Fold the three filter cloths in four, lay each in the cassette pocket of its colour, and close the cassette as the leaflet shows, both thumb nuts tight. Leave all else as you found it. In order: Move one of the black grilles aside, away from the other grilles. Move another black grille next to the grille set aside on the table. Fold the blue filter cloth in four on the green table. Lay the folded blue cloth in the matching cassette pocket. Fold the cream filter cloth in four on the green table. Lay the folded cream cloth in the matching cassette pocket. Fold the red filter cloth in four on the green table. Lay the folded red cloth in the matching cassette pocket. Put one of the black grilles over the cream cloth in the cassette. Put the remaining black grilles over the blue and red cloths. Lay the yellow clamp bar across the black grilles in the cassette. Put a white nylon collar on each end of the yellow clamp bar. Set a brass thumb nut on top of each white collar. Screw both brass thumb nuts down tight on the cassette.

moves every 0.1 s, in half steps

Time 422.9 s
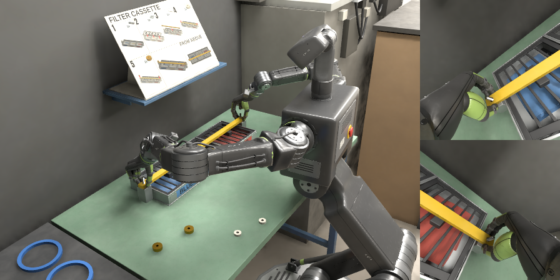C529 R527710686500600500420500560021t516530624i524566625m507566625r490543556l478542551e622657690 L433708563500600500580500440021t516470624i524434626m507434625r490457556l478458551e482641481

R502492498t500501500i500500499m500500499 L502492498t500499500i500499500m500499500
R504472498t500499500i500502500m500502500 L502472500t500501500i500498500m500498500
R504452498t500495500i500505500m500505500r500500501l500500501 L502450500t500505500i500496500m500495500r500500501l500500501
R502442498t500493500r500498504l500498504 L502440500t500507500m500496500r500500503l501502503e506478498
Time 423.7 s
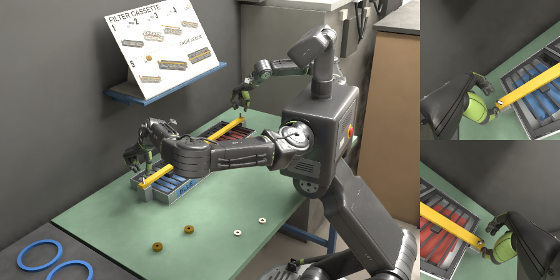C529 R527698686500600500420500560035t515522624i524572625m507572625r490540562l478540556e622654690 L433696563500600500580500440035t515478624i524428626m507428625r490459563l479461556e484637480

Rr500500502l500500502 L502498498r500500502l500500502
Rr500500502 Lr500500502l500500502
Rr500500502
Rr500500502l501500501 Lr500501501
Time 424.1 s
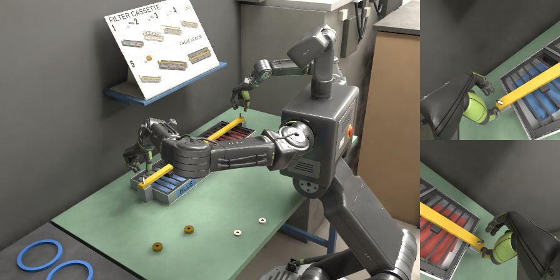C529 R527698686500600500420500560035t515522624i524572625m507572625r490540565l478540558e622654690 L433696563500600500580500440035t515478624i524428626m507428625r490459566l478461559e484637479

L500500500l500500501
Rl500499501
Rl500499501
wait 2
R496494468500492502500 L531496510500504502500
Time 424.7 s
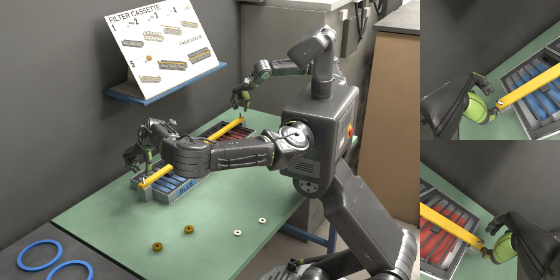C529 R527698686500600500420500560035t515522624i524572625m507572625r490540566l479539560e622654690 L433696563500600500580500440035t515478624i524428626m507428625r490460566l478461560e484637480

R490490437500480502500 L558494522502508502500
R487488423502476502500 L568492526502508502500
R487490423502476504500 L568494524502508502500
R487490423500476504500 L568494526502508502500
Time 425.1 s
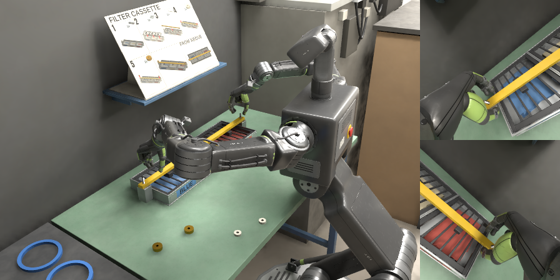C529 R524696672498600501412497546035t515522624i524572625m507572625r490540566l479539560e618655691 L446695568498600501577502436035t515478624i524428626m507428625r490460566l478461560e485637478

R487490423500476502500e466492502 L568494528502508502500e500490502
R487488425500476502500 L568494528502510502500e499488508
R487488425500476502500 L568494528502510500500e497490508
R487490425500476502500 L568494526502508500500e495490512
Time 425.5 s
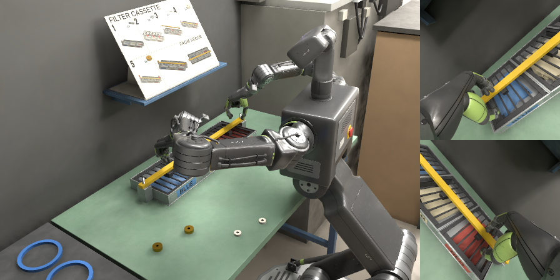C529 R521694655496600501405496530035t515522624i524572625m507572625r490540566l479539560e610653691 L460694574497600503572504431035t515478624i524428626m507428625r490460566l478461560e484635480

R487490429500478502500 L564496524502508502500
R493492456500486502500 L541496515
R499496484
hold
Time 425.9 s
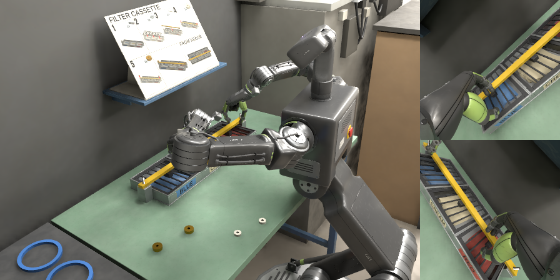C529 R519693646495600501402495519035t515522624i524572625m507572625r490540566l479539560e603653691 L469694577496600504569505428035t515478624i524428626m507428625r490460566l478461560e483634482

hold
hold
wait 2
R500500502
hold
